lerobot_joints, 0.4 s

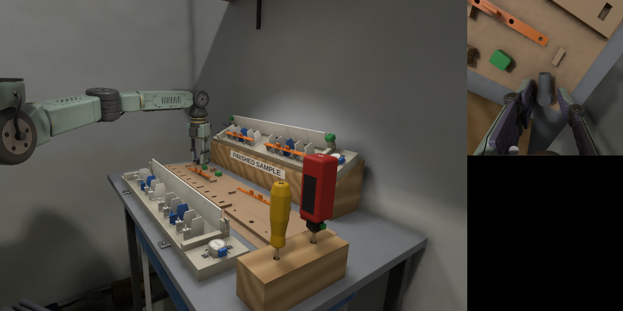R joints -49 96 95 49 83 90 -24, 847 288 26, 0 0 -100, -42 91 0, 36. Torso joints 619. Base. Camera 276 -690 339, 59 76 -26, 79 -61 1
{"j1.pos": -49.1, "j2.pos": 95.6, "j3.pos": 95.0, "j4.pos": 48.6, "j5.pos": 82.6, "j6.pos": 90.0, "j7.pos": -24.0, "grip.pos": 30, "t1.pos": 618.9, "forward.pos": 0.0, "left.pos": 0.0, "turn_left.pos": 0.0}

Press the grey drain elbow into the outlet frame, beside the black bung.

{"j1.pos": -49.1, "j2.pos": 95.6, "j3.pos": 95.0, "j4.pos": 48.6, "j5.pos": 82.6, "j6.pos": 90.0, "j7.pos": -24.0, "grip.pos": 8, "t1.pos": 618.9, "forward.pos": 0.1, "left.pos": 0.0, "turn_left.pos": 0.0}
